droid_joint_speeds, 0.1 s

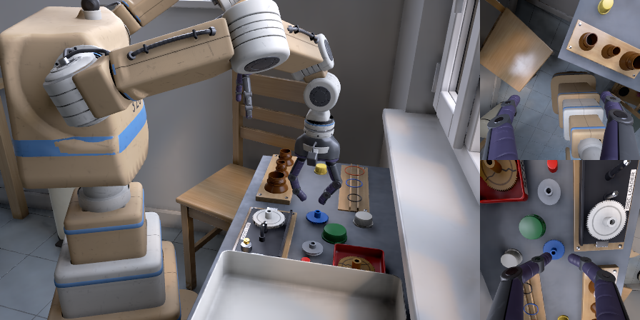R joints 115 17 -125 80 -65 25 3, 470 -223 826, -1 0 -100, -87 50 1, 25, tips 0 -21 146, 0 21 146. L joints 129 12 -113 100 -70 32 -93, 387 136 922, 0 0 -100, 0 -100 0, 126, tips 0 75 146, 0 -74 147. Torso joints 391. Base. Camera 160 -1008 1311, 17 89 -43, 98 -19 0

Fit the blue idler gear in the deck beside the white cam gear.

[-0.10, -0.14, -0.12, -0.30, 0.08, 0.11, -0.36, 0.80, 0.000, 0.000, 0.000, 0.000, 0.000, 0.000, 0.00, 0.00, 0.00, 0.00, 0.00, 0.00, 0.00, 0.00, 0.000, 0.000, 0.000, 0.000, 0.000, 0.000, 0.000, 0.000, 0.000, 0.00]
